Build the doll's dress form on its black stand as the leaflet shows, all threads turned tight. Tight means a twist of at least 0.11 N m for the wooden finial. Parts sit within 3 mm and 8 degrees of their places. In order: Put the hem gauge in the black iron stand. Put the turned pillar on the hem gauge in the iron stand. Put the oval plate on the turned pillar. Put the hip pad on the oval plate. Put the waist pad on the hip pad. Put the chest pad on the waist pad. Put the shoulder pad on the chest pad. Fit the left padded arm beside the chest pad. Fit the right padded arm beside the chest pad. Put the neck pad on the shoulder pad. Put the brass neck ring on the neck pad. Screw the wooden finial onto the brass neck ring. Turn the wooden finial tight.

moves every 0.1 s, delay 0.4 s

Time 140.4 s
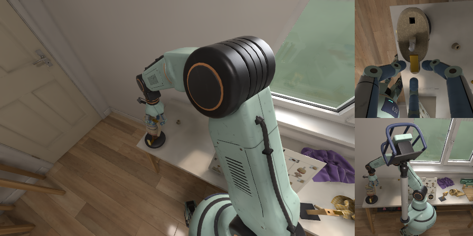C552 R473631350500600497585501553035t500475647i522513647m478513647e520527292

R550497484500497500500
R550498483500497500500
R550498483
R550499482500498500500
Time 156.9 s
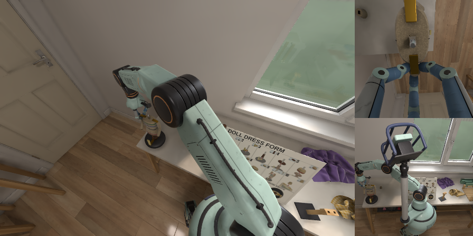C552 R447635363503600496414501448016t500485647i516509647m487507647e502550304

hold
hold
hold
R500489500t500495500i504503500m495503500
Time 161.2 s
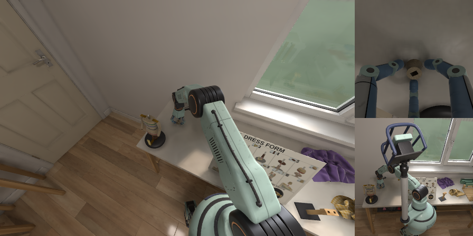C552 R503690394499600500481500402043t500470647i526515647m474515646e526575329

Rt500505500i495497500m504498500
Rt500501500i499499500m504497500
Rt500503499i496497498m503498499
Rt500507497i490494495m508495496
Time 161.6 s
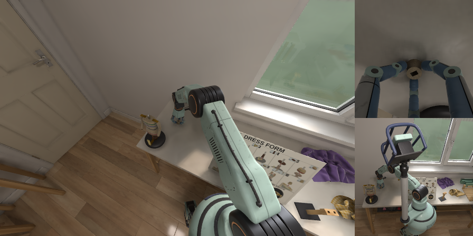C552 R503690394499600500481500402030t500478647i520512647m479512647e526575329

Rt500509496i489493494m509495495
Ri490494495
Rm509495496
hold
hold
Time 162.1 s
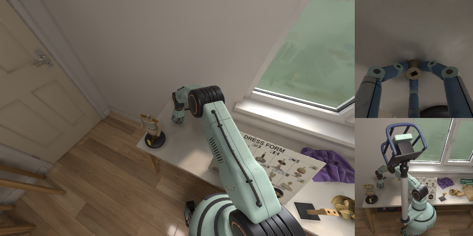C552 R503690394499600500481500402026t500479647i518510647m481511647e526575329

R500490500
R499477499
R495465494500499500500
R490459488500498500500
R482456482500496500500
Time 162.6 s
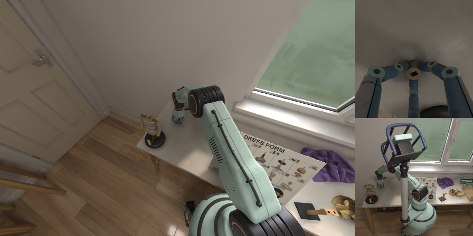C552 R503690394499600500481500402025t500480647i517510646m481511646e526575329

R476457479500494500500t500509496i489493495m511494495
R473457481500494499500t500511496i487492494m513493494
R473455484499494499500t500511495i487492493
R474454487499494500500
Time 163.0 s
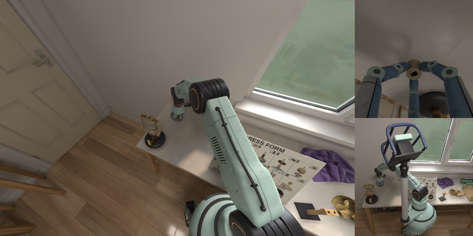C552 R500676391499600501482501402025t500480647i517510646m481511646e526564325

R474453487500494500500i487491493m514493493
R474453486500494500500
R474455484500494500500
R473457481499494500500
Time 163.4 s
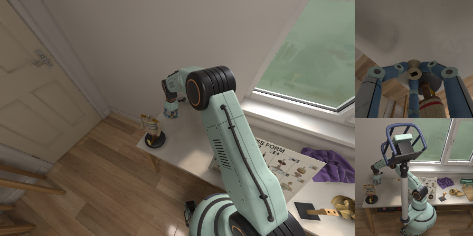C552 R490657383500600501491501400025t500480646i517511646m481511646e522550316

R473458477499494500500
R473461472500494500500
R473464468500494500500
R475468468500494500500t500509496i489492494m512493494
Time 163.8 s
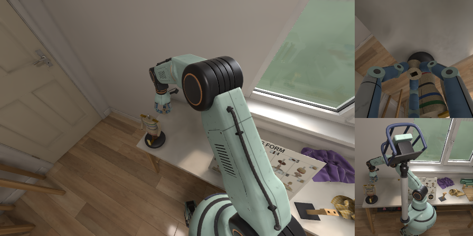C552 R478637376500600502500502400025t500480646i517510646m481511646e519540307

R478474471499495500500t500510496i487491494m513493494
R487493482499497500500t500509496i489493495m511494495
R495510494t500508497i491494496m510495496
R499512499t500507497m509495496
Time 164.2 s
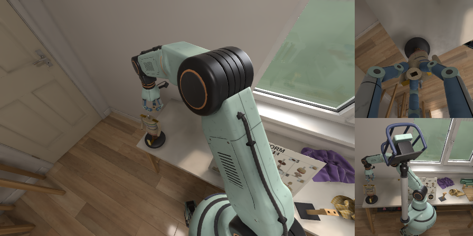C552 R467620364500600502509502400025t500480646i517510646m481511646e517532297

hold
hold
hold
R500501501500499500500
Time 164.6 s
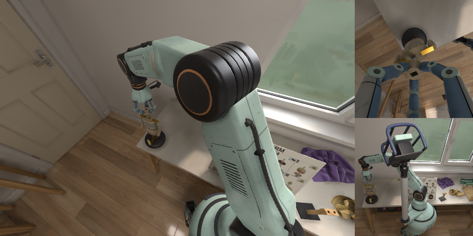C552 R461616356500600502514502401025t500480646i517510647m481511646e516529293

R500502501500499499500
R500504501499499499500
R500504500499499499500
R500504500
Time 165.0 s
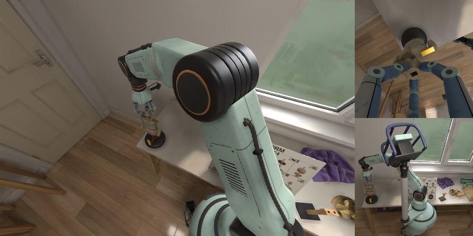C552 R461617356499600502514502401025t500480646i517510647m481511646e516529293

R500505500
R500506500
R500506500
R500505500
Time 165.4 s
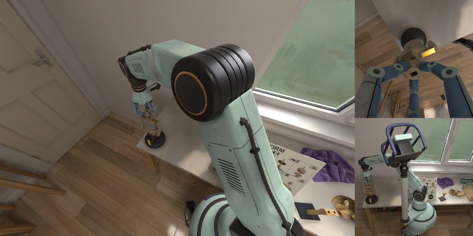C552 R461618356501600501515501401025t500480646i517510647m481511646e515530294

R500505500
R500505500
R500505500
R500505500
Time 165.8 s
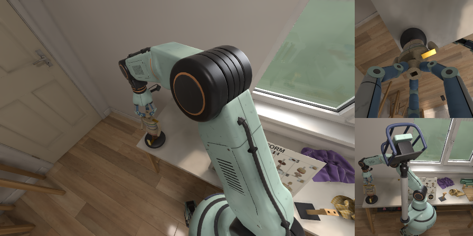C552 R461621356501600501516500401025t500480646i517510647m481511646e514531294

R500506500
R500505500
R500505500
R500505500
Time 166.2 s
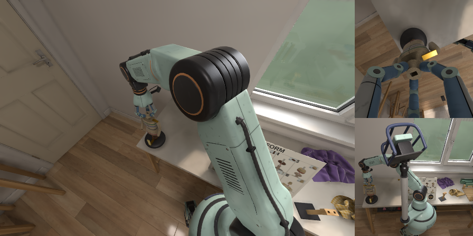C552 R461623356501600501516500401025t500480646i517510647m481511646e514532295

R500505500
R500505500
R500505500
R500506500
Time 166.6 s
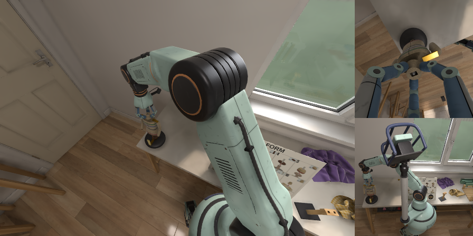C552 R461625356501600501516500401025t500480646i517510647m481511646e514532295

R500506500
R500504500
hold
Rt500509496i490493495m511495495
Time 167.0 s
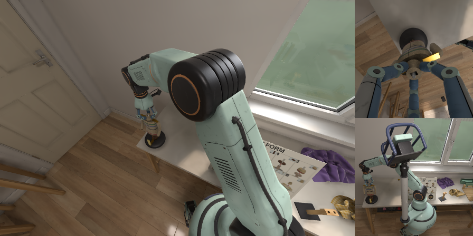C552 R461627356501600501516500401025t500480646i517510647m481511646e513533296

Rt500510496i489492494m512494495
Rt500511495i487491493m513493494
Rt500507497i490493495m510495496
Rt500493503i505502503m495503503
Rt500467507i527515506m472516507
Rt500450504i541524504m456525503
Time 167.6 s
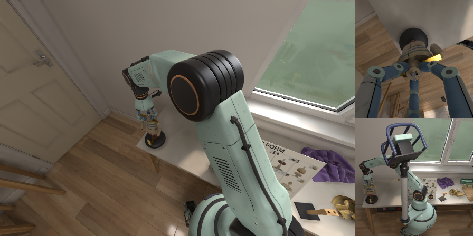C552 R461629356501600501516501401025t500480646i517510646m481511646e513533296

Rt500453498i539523500m462522499
Rt500472495i527516497m471517494
Rt500484495i519511494
hold
R500500500t500495498
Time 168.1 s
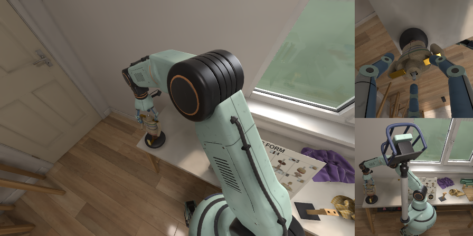C552 R461629356501600501516500401097t500440653i545526653m450529653e513533296

Rm499500499
R500496500t500510500i493496500m508495500
R500486500t500513500i490494500m510494500
R506478500500502500500t500512500i491494500m509495500
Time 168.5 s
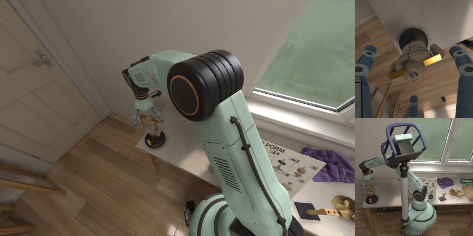C552 R461629356501600501516501401142t500418647i569540647m429541647e513533296

R520476500501506500500t500508499i491495499m508495499
R534480500501511500500t500506499i491495499m508495499
R544489501500514500500t500505500i491495500m509495500
R547500504500516500500t500506500i490494500m510495500
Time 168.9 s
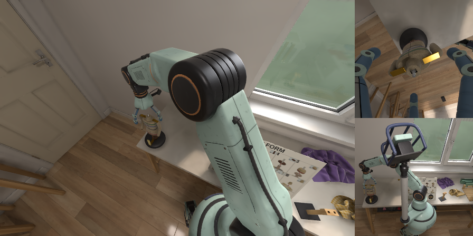C552 R461625356501600501515501401127t500428647i562536647m438536647e513533295

R545509510500518500500t500507500i489494500m510494500
R540517517500518500500t500508500i490494500m510494500
R534525524500517500500t500508500i490494497m510494499
R530531528501517500500t500508500i490494493m510494494
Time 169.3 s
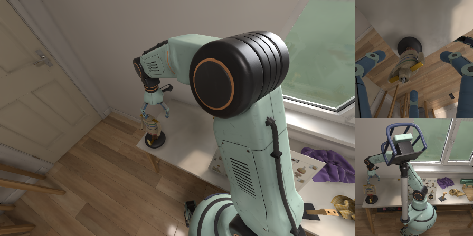C552 R476619357501600501498501400106t500436647i551530647m448530647e522525292

R529532528501517500500t500508500i490494489m510494490
R532530525501517500500t500508500i489494489m511494488
R537528522501517500500t500512494i491495493m510495491
R541527519501517500500t500512491i496498497m504498496
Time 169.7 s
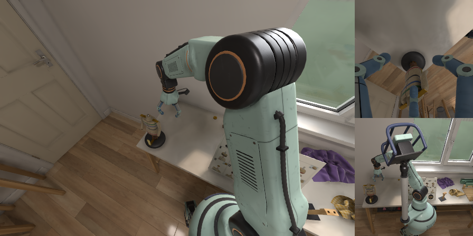C552 R493627365500600501472501404080t500446647i538522645m460523646e529525295

R541526516501516500500t500512488i498499499m503498498
R542525515501516500500t500511493i498499499
R543525514501516500500t500507500i492495496m509495496
R543525515501517500500t500497503i499500500m501499500
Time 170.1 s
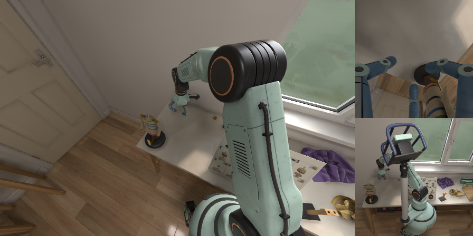C552 R508640376500600502448502415051t500459643i526515633m474515633e532532305

R543525515501517500500t500499498
R543525515501516500500t500501496m497502502
R543525515501516500500t500503496
R543525515501516500500i496497498m504498498
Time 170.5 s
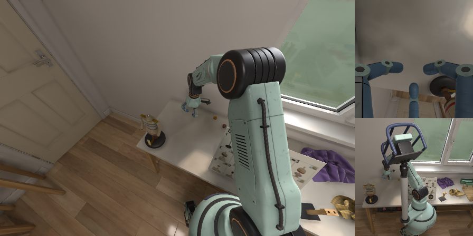C552 R526651383500600502429502430036t500471636i521512631m479512631e539537312

R542524515501516500500t500502499i501500500m499500500
R542524515501516500500t500501500
R543525515501517500500
R542524514501516500500
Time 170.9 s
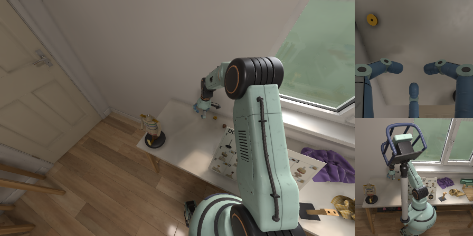C552 R545662389500600503413501450040t500471633i523514633m476514633e548545319

R540523514501515500500
R534522512501514500500
R522520507501511500500
R511515503501507500500
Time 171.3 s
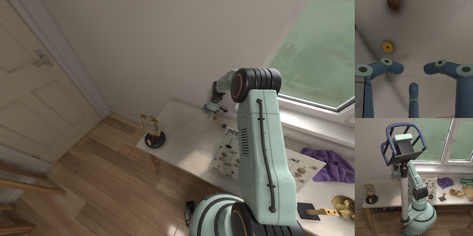C552 R564673396500600503404501473040t500472633i524514632m476514632e557556325

R504507501
hold
R499500500500500500500
hold
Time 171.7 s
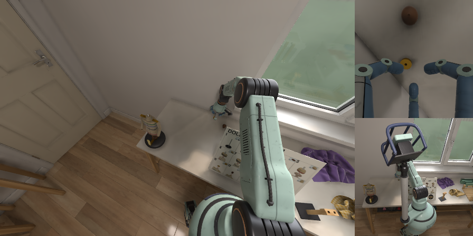C552 R576682400500600504400500491040t500472633i524514632m476514633e565567329

hold
R502508504
R503516508
R504522512
R503523513
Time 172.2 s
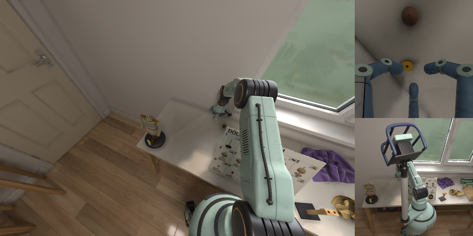C552 R576683401500600504400500493040t500472633i524514632m476514633e566569330

R502521509
R501515503
R500509500
hold
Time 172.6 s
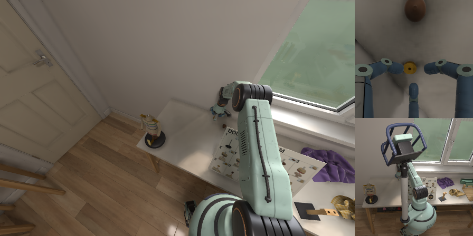C552 R577689404500600504400500492040t500472633i524514632m476514633e566576332

hold
Rt500505500i496498501m504498500
hold
Rt500505500m504498500
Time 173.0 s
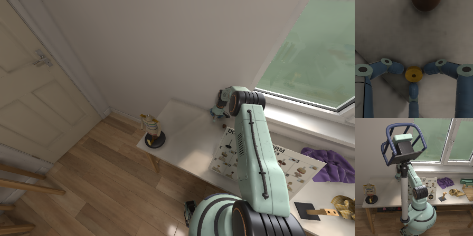C552 R578696406500600504400500492040t500472633i524514632m476514633e567584334

Rt500503500i496498501m504498500
Rt500503500i496498501m504498500
Rt500503500m504498500
Rt500501500m502499500
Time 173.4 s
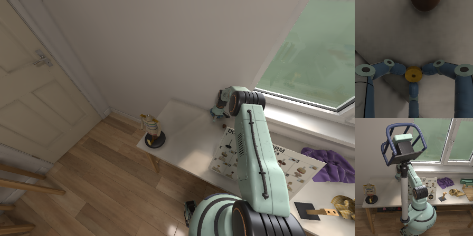C552 R578696406500600504400500492032t500476633i521512632m479512633e567584334

R500501500t500500499i498499499m503499498
Rt500502498i496498498m505497497
hold
Rt500503498i495497498
hold
Rt500503499
hold
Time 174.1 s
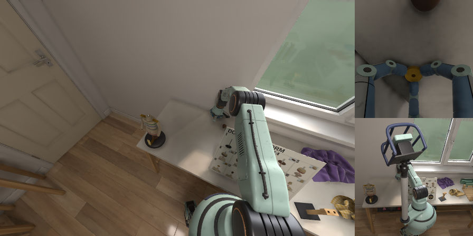C552 R578696406500600504400500492025t500478632i518510632m482510632e567584334

hold
R500490498
R498479495
R493468487500501500500
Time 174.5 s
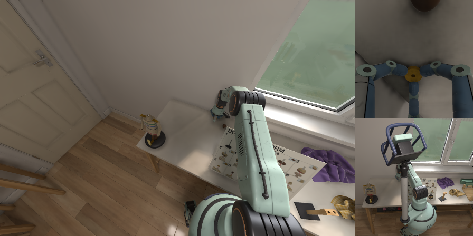C552 R578696406500600504400500492024t500479632i517510632m483510632e567584334

R486463480500502500500
R475463481499505500500
R464466484499507500500
R458469485499508500500
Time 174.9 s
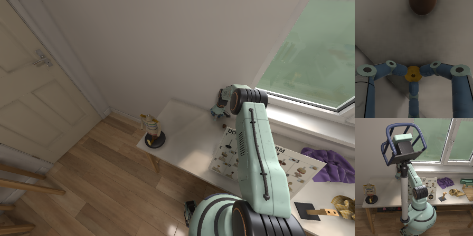C552 R578691405500600504400500492024t500479632i517510632m483510632e567579333

R457470483499509500500
R458472482499508500500
R457472482499508501500
R457472483499509501500
